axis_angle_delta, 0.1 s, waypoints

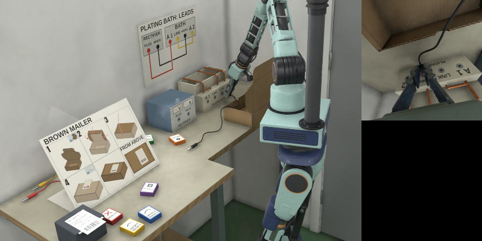R 404 -443 64, 44 -16 -89, 32 95 -1, 12. Base. Camera -263 1684 993, 37 -82 -43, -93 -37 -8

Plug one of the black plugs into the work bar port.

position: 0.0 0.1 0.0; rotation: 0.31 0.35 0.88 0.3; gripper: 0.0
base: 0.0 0.0 0.0
